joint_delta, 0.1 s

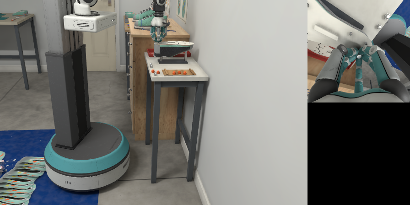R joints -33 27 120 0 33 -144, 442 257 968, 0 0 -100, -100 6 0, 13, tips 0 -15 145, 14 -5 145, 9 12 145, -8 12 145, -14 -5 145. Torso joints 772. Camera 830 -1531 1379, -20 88 -43, 97 23 3

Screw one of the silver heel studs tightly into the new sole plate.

R500499501501501757487t500511493i486504492m492490493r508488492l515504491
